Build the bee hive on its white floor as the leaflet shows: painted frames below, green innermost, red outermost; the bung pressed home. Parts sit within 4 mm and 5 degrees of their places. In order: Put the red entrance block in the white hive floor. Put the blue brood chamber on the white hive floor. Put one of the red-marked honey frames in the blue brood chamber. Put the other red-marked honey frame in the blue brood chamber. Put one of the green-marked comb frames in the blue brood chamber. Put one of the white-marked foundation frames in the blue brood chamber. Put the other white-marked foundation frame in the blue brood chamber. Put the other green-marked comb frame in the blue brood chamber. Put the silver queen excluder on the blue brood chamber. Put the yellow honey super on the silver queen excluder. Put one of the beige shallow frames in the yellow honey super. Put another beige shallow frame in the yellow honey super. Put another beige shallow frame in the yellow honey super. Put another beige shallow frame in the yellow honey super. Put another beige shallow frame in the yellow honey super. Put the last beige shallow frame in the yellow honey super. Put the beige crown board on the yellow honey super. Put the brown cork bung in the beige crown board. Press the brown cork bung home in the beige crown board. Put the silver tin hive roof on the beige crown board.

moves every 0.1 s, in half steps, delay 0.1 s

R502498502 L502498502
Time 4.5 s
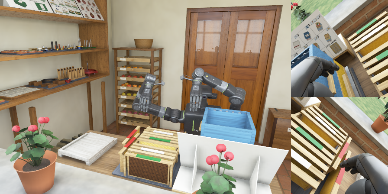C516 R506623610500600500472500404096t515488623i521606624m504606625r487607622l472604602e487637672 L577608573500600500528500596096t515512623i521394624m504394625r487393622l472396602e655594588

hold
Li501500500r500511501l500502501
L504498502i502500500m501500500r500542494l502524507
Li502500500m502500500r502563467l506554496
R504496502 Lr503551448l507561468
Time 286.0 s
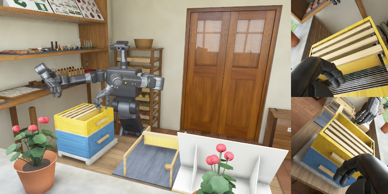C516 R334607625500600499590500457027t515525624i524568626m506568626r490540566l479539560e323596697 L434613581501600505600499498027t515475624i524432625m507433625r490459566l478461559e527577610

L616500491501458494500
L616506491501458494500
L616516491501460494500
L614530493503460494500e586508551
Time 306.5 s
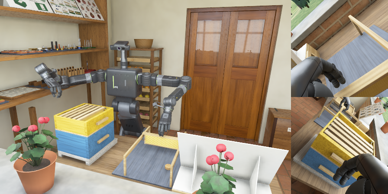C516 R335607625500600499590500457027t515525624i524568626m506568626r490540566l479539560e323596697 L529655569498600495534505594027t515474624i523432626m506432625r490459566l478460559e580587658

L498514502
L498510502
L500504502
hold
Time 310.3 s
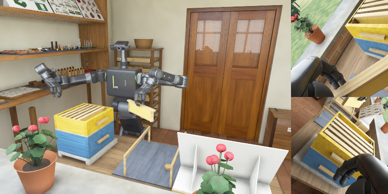C516 R335607625500600499590500457027t515525624i524568626m506568626r490540566l479539560e323596697 L488601572496600497582505557016t514469624i523438625m506438625r490458556l478458551e565580634

L404450509500540500500
L405466511500542500500
L403482511500542502500
L404492509500542502500e428488452
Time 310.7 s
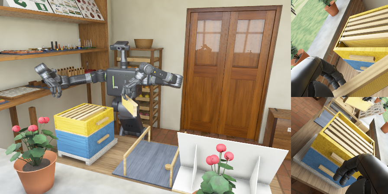C516 R335607625500600499590500457027t515525624i524568626m506568626r490540566l479539560e323596697 L469594573496600498594505533016t514469624i523438625m506438625r490458556l478458551e552576622

L402496509500542502500
L402496509498540500500
L402498509500540500500
L402498509500542500500
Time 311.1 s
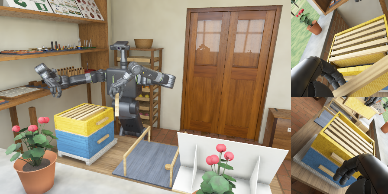C516 R335607625500600499590500457027t515525624i524568626m506568626r490540566l479539560e323596697 L450594574495600499600505506016t514469624i523438625m506438625r490458556l478458551e536575613

L404498509500542500500
L404500509498542500500e395492475
L404498509498540500500
L413502510500538500500
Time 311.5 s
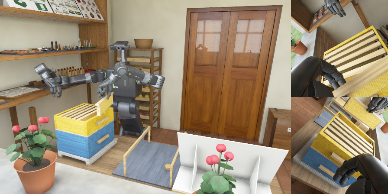C516 R334607625500600499590500457027t515525624i524568626m506568626r490540566l479539560e323596697 L431594575496600501597504478016t514469624i523438625m506438625r490458556l478458551e516573608

L422510509500532502500
L442526506500526502500
L466544504498516500500
L488558501498508500500
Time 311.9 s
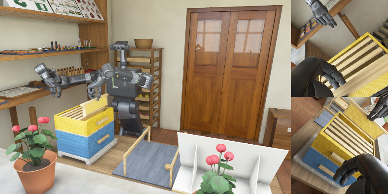C516 R334607625500600499590500457027t515525624i524568626m506568626r490540566l479539560e323596697 L418599576496600502592505460016t514469624i523438625m506438625r490458556l478458551e500575607

L502566500e506534495
L508566499e514534496
L512558499e514528496
L510544499
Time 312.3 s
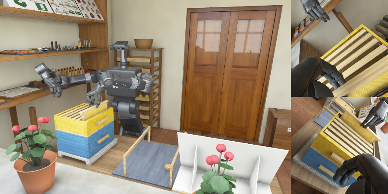C516 R334607625500600499590500457027t515525624i524568626m506568626r490540566l479539560e323596697 L418612576495600501591505459016t514469624i523438625m506438625r490458556l478458551e502582606

L506526499500500500500
L506514499
hold
L504500502
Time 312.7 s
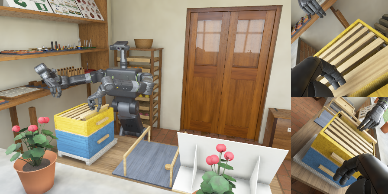C516 R334607625500600499590500457027t515525624i524568626m506568626r490540566l479539560e323596697 L419616575496600501591505459016t514469624i523438625m506438625r490458556l478458551e503584606

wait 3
L504496502
L506496501
hold
L506498503
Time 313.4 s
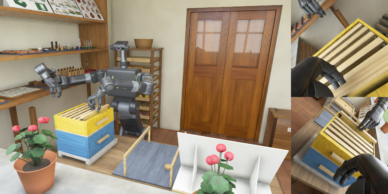C516 R334607625500600499590500457027t515525624i524568626m506568626r490540566l479539560e323596697 L419616575496600501591505460016t514469624i523438625m506438625r490458556l478458551e504584606

hold
hold
hold
L502500502
L502502502
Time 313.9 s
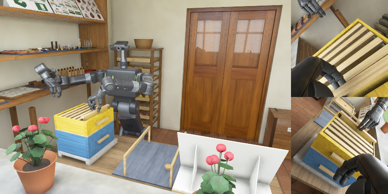C516 R334607625500600499590500457027t515525624i524568626m506568626r490540566l479539560e323596697 L420616576496600501591505459016t514469624i523438625m506438625r490458556l478458551e504584606

L502508502502500502500
L502510502
L502508502i498516495m500512495r500499500
L504504502500498502500
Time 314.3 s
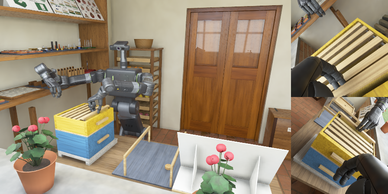C516 R334607625500600499590500457027t515525624i524568626m506568626r490540566l479539560e323596697 L419618576495600502591506460016t514469624i523438626m506438625r490458556l478458551e504586606

hold
L504500502
hold
hold
L502496502
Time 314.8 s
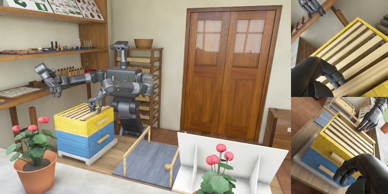C516 R334607625500600499590500457027t515525624i524568626m506568626r490540566l479539560e323596697 L419619576494600502592506460016t514469624i524438626m507437625r490457556l478458551e505586606

L502494502500498500500
L502494502502496500500
hold
L504498502
L504500502
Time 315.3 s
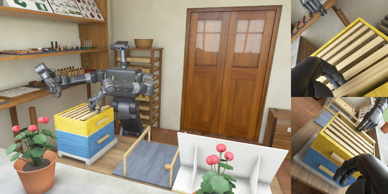C516 R334607625500600499590500457027t515525624i524568626m506568626r490540566l479539560e323596697 L419618576494600503592506462016t514469624i524438626m507437625r490457556l478458551e505586606

hold
hold
L502498502
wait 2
L502500502t502485495i499508497m500507497
Lt500501500i500501500m500501500
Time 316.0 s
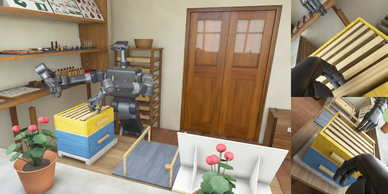C516 R334607625500600499590500457027t515525624i524568626m506568626r490540566l479539560e323596697 L419619576494600503592506462016t514469624i524438626m507437625r490457556l478458551e505586606

L504498502i500499500m500499500
L504494502t500501500i500498500m500498500
L504492502t500501500i500498500m500498500
L504490502t500502500i500497500m500498500
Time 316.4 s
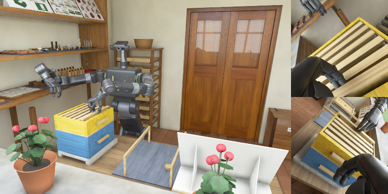C516 R334607625500600499590500457027t515525624i524568626m506568626r490540566l479539560e323596697 L419619576494600503592506462020t514471624i524436626m507435625r490457556l478458551e505586606

L504484502t500504500i500495500m500497500r500500503l500501503
L502478502t501503500i500496499r500501504
L502464502i500498499r500502507l501502506
L502456502m499500500
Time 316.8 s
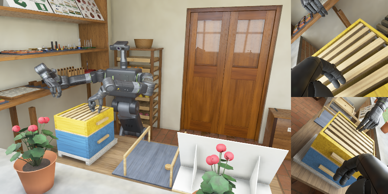C516 R334607625500600499591500457027t515525624i524568626m506568626r490540566l479539560e323596697 L419616576494600503592506462027t515474624i524432626m507432625r490458559l478459554e504584606

L502466502i500501500r500499503l500500503
Lr500500502l500500502
Lr500500502l500500502
hold
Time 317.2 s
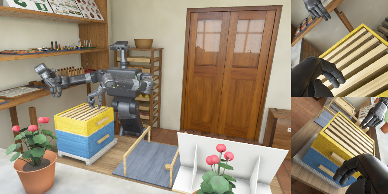C516 R334607625500600499590500457027t515525624i524568626m506568626r490540566l479539560e323596697 L419611576494600503592506462027t515474624i524432625m506432625r490459565l478461559e503583606

hold
Lr500501501 B500501500
B500505500
B500510500
L508498501500500500500 B500516500
